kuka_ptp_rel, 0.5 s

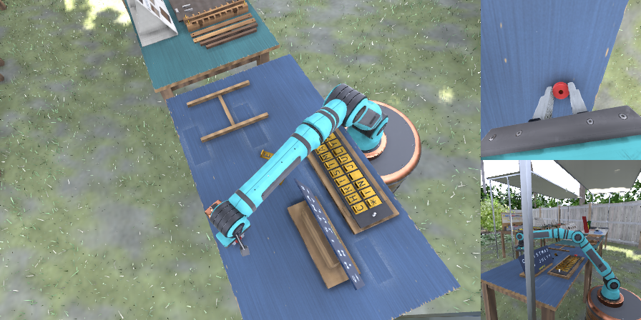R joints -7 33 62 0 85 93, 972 120 876, 0 0 -100, 100 8 0, 28. Base. Camera 1034 403 1918, -22 -44 -87, -80 59 -10

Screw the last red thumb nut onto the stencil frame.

PTP_REL {A1 0.37, A2 -6.95, A3 1.44, A4 -0.07, A5 5.30, A6 -31.37}
GRIP(0.0)
